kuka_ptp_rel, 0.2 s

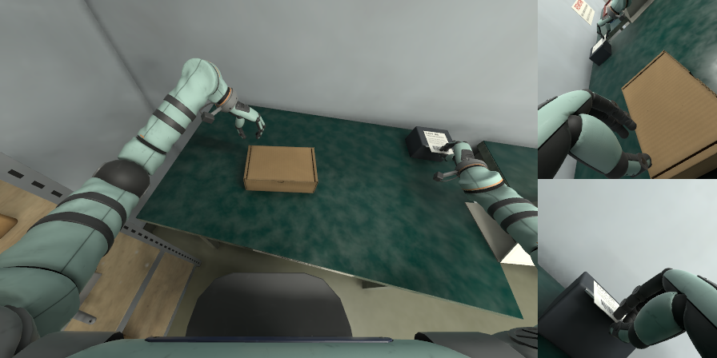R joints 19 66 -20 65 -62 -11 141, 579 -628 861, 64 -20 -74, 71 -23 67, 4, tips 13 30 104, 17 45 105, 3 48 105. L joints 65 27 -28 74 108 -103 -9, 569 57 948, 0 0 -100, -13 99 0, 30, tips 13 -18 104, 18 -61 105, 3 -61 106. Torso joints 234. Base. Head 0 49. Camera 140 -1 1346, 55 0 -83, 0 -100 0

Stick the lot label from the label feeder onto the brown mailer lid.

R: GRIP(0.0)
R: SET_thumb({thumb_x 0.0, thumb_y 1.0, thumb_z -0.5})
R: SET_index({index_x -0.1, index_y -1.1, index_z 0.0})
L: PTP_REL {A1 0.02, A2 -0.02, A3 0.00, A4 -0.06, A5 0.00, A6 0.00, A7 -0.03}
L: GRIP(29.8)
